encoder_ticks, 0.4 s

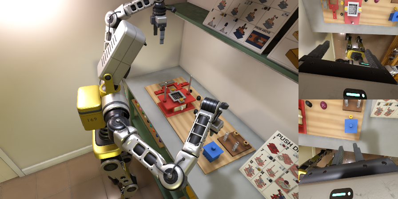R joints 86 62 -59 106 92 -101 14, 453 -279 306, 26 15 -95, 50 -87 0, 30. L joints 168 25 -135 71 151 -115 31, 344 210 567, 0 0 -100, 0 -100 0, 110. Torso joints 476. Base. Camera 53 -744 987, 18 73 -66, 97 -24 0
3031,2751,1379,3254,3092,902,2207,30,3955,2330,517,2851,3765,735,2406,110,476,0,0,2048

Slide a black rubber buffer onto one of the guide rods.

3032,2748,1378,3254,3091,901,2209,30,3955,2332,517,2852,3764,735,2405,110,476,0,0,1989
